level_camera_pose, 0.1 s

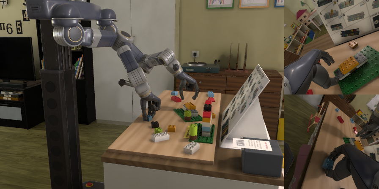R 24 422 1272, 0 100 0, 53 0 85, 29, tips 15 24 124, 23 68 126, 6 69 125, -10 41 66, -21 39 60. L 234 366 1407, 0 100 -1, -100 0 -9, 43, tips 15 -17 124, 24 -75 125, 6 -76 125, -10 -41 62, -22 -40 57. Base. Camera 456, 0 24 97, 100 1 0
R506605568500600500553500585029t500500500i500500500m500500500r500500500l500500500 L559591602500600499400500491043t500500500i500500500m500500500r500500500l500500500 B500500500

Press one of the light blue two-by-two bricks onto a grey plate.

R507603568500600500555500584013t501515496i499492498m500494498r500500497l501500497 L557592616500600500400500503043r500500502l501500502
